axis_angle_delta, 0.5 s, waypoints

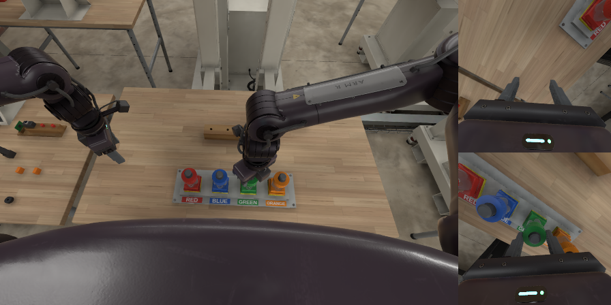R 347 -54 116, 0 0 -100, 62 -79 0, 46. L 403 354 157, 0 -1 -100, -87 -49 1, 64. Base. Head 2 62. Camera 120 5 697, 47 2 -88, 4 -100 0

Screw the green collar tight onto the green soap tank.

right position: 0.0 0.1 -0.3; rotation: 0.00 0.00 -1.00 52.7; gripper: 3.2
left position: 0.0 0.0 0.0
base: 0.0 0.0 0.0
